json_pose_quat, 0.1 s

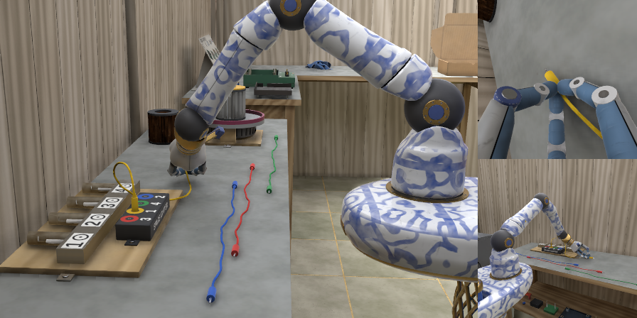R 595 -261 33, 19 -76 -62, -16 60 -78, 2, tips 0 -8 144, 9 3 145, -8 3 145. Base. Camera 353 1152 441, 7 -96 -26, -100 -8 0
{"arm": {"position": [0.595, -0.261, 0.033], "rotation": [0.053, -0.114, 0.893, -0.433], "gripper": 0.002, "thumb": [0.000, -0.008, 0.144], "index": [0.009, 0.003, 0.145], "middle": [-0.008, 0.003, 0.145]}, "base": [0.000, 0.000, 0.000]}

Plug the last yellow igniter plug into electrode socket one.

{"arm": {"position": [0.595, -0.261, 0.039], "rotation": [0.052, -0.114, 0.893, -0.433], "gripper": 0.000, "thumb": [0.000, -0.006, 0.144], "index": [0.003, 0.002, 0.142], "middle": [-0.002, 0.001, 0.142]}}
